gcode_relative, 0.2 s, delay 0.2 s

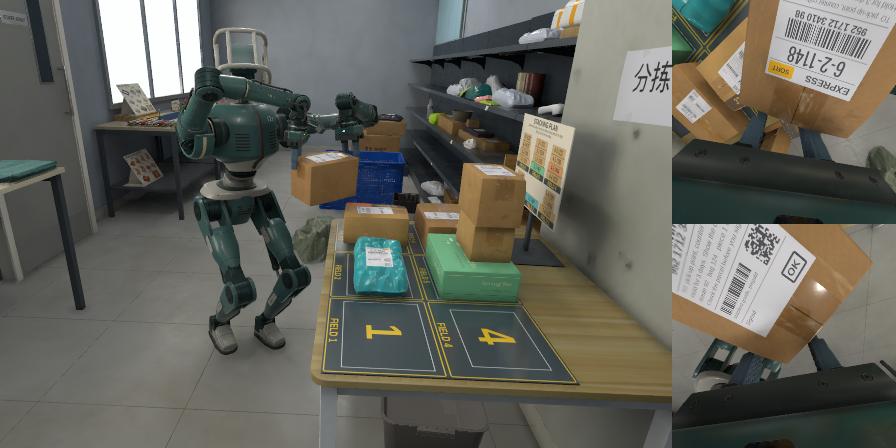R 352 24 982, -4 -4 -100, 70 -71 0, 59. L 415 232 987, 17 5 -98, -99 -2 -17, 43. Base. Camera 1615 -845 1307, -72 61 -34, 64 77 3

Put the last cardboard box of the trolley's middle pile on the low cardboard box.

T1 G91 G1 X0.0 Y0.0 Z0.0 A0.0 B0.0 C0.0 S54.0
M100 (base) 24.5 -13.1 0.0
